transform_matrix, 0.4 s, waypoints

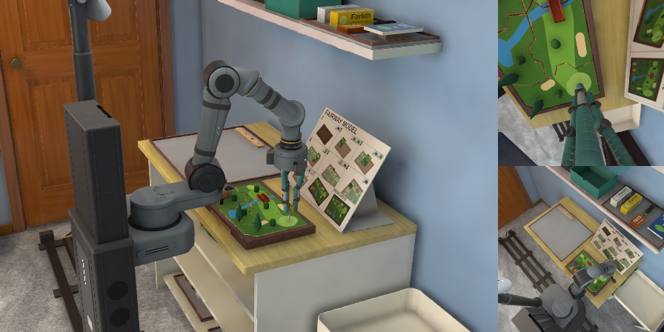R 467 -72 80, 1 0 -100, 90 44 1, 19. Base. Camera -477 -1581 975, 43 81 -39, 88 -47 0
matrix: -0.440 0.898 0.006 0.467 0.898 0.440 0.000 -0.072 -0.003 0.005 -1.000 0.080; gripper: 0.019
base: 0.000 0.000 0.000

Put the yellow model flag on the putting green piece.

matrix: -0.441 0.898 0.004 0.467 0.898 0.441 0.001 -0.072 -0.001 0.004 -1.000 0.105
